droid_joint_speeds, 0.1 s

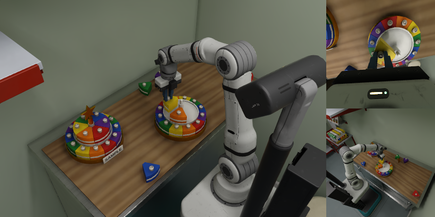R joints 12 10 111 0 59 -1, 493 -91 1086, 0 -1 -100, -18 -98 1, 18. Torso joints 511. Base. Camera -180 646 1941, 51 -53 -68, -72 -69 0

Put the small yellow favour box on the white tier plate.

[0.01, 0.08, 0.09, 0.00, -0.16, -0.01, 0.86, 0.000, 0.000, 0.000, 0.00]
